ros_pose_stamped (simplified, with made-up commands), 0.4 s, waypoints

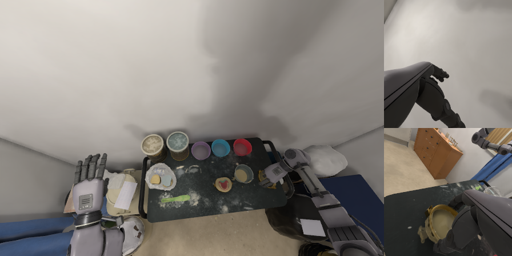R 289 -472 50, 0 1 -100, -39 92 1, 76, tips 15 1 124, 25 91 125, 5 92 125, -12 43 55, -28 40 50. L 405 292 365, 86 16 -49, -51 20 -84, 96, tips 15 12 123, 26 -105 124, 5 -106 125, -16 -106 122, -40 -102 103. Base. Head -10 58. Camera 228 -12 852, 52 -9 -85, -17 -99 0
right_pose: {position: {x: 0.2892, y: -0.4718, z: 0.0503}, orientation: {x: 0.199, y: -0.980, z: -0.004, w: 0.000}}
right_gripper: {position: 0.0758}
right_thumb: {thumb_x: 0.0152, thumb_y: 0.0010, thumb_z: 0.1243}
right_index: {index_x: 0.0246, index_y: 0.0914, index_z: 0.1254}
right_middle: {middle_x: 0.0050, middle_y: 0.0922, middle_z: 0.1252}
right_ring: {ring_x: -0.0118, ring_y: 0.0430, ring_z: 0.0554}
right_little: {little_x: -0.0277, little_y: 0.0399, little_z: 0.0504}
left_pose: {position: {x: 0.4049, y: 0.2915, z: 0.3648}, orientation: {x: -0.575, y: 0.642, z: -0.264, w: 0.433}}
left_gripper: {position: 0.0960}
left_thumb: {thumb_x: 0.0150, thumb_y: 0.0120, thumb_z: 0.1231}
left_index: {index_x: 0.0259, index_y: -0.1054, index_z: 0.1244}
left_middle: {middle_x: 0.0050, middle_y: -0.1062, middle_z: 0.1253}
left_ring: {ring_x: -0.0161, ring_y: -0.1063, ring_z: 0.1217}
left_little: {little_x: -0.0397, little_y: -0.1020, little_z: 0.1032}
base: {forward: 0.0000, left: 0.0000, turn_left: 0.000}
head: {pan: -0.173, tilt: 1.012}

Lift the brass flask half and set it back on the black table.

right_pose: {position: {x: 0.2901, y: -0.4723, z: 0.0322}, orientation: {x: 0.199, y: -0.980, z: -0.001, w: 0.000}}
right_gripper: {position: 0.0620}
right_thumb: {thumb_x: 0.0172, thumb_y: 0.0350, thumb_z: 0.1213}
right_index: {index_x: 0.0236, index_y: 0.0728, index_z: 0.1246}
right_middle: {middle_x: 0.0050, middle_y: 0.0758, middle_z: 0.1234}
right_ring: {ring_x: -0.0116, ring_y: 0.0421, ring_z: 0.0562}
right_little: {little_x: -0.0272, little_y: 0.0390, little_z: 0.0512}
left_pose: {position: {x: 0.4053, y: 0.2909, z: 0.3648}, orientation: {x: -0.574, y: 0.645, z: -0.262, w: 0.431}}
base: {forward: -0.0001, left: 0.0000, turn_left: 0.000}
head: {pan: -0.171, tilt: 1.013}
